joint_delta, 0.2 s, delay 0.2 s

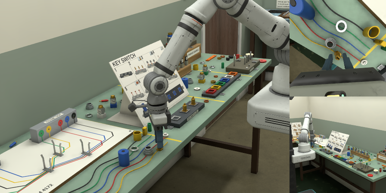R joints -56 48 96 0 37 12, 379 471 31, -1 0 -100, 69 -72 0, 33. Torso joints 518. Base. Camera -341 1507 683, 56 -75 -35, -81 -58 -6

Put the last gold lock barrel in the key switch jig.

R500509499500491500500
